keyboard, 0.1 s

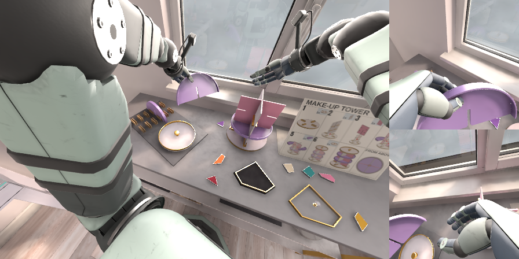R 208 227 429, -83 53 18, 50 55 67, 26, tips 13 20 104, 18 59 106, 3 59 106, -10 60 102. L -13 278 491, 67 71 23, 58 -30 -76, 0, tips 14 -40 101, 18 -51 103, 3 -52 105, -10 -53 103. Base. Head 34 50. Camera 622, 0 77 64, 100 0 0

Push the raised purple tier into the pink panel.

L> d17 r2 s3 k1 e7
